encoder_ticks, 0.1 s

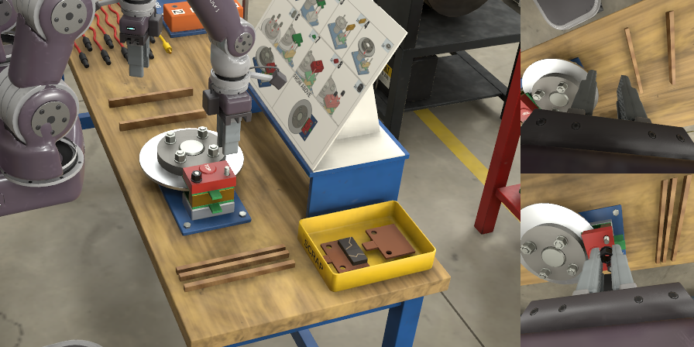R joints -12 16 32 100 0 32 -166, 411 -112 167, 0 0 -100, -3 -100 0, 16. L joints -3 2 32 120 0 26 -30, 332 176 190, 0 0 -100, 54 84 0, 31. Torso joints 747. Base. Camera -112 -1325 1070, 35 72 -59, 91 -40 6
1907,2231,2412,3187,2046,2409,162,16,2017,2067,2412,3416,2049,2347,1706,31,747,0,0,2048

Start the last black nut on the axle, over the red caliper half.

1906,2247,2420,3181,2045,2391,164,0,2017,2067,2412,3416,2049,2347,1706,31,747,0,0,2048
